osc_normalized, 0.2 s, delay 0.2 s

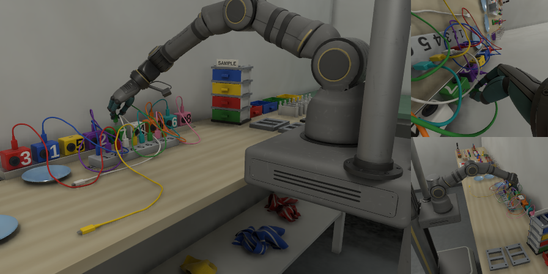R 678 117 102, 54 0 -84, 1 100 0, 3, tips 14 28 105, 13 50 106, 6 37 56. Base. Camera -204 768 326, 61 -75 -26, -77 -64 0

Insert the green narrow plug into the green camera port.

[0.004, -0.001, -0.014, -0.004, -0.008, 0.011, 1.00, 0.000, 0.000, 0.000, 0.000, 0.000, 0.000, 0.000, 0.000, 0.000, 0.000, 0.000, 0.000]
